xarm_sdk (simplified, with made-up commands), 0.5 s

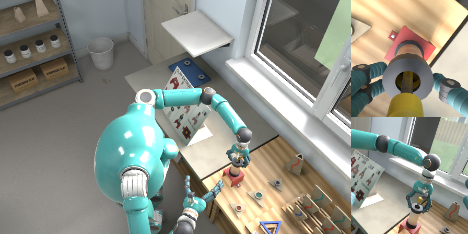R 306 -237 445, 37 93 -7, 89 -34 29, 126, tips 0 -75 146, 12 74 147, -12 74 147. L 515 22 188, 2 0 -100, -89 46 -1, 49, tips 0 33 145, 12 -34 146, -12 -33 146. Base. Camera 184 -879 1665, 0 63 -78, 100 1 1
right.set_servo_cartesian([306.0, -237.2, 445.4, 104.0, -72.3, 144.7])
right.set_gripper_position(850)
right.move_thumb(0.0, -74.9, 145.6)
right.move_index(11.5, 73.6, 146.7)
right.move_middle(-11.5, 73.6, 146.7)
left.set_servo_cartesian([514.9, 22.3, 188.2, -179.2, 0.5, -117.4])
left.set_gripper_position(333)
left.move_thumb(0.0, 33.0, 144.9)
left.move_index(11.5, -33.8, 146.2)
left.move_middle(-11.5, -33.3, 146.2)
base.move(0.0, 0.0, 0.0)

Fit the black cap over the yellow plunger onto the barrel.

right.set_servo_cartesian([305.8, -237.8, 445.4, 103.9, -72.4, 144.8])
left.set_servo_cartesian([514.1, 21.9, 187.3, -179.1, 0.5, -129.6])
left.set_gripper_position(392)
left.move_thumb(0.0, 37.1, 145.1)
left.move_index(11.5, -38.0, 146.2)
left.move_middle(-11.5, -37.7, 146.3)
base.move(0.0, 0.1, 0.0)
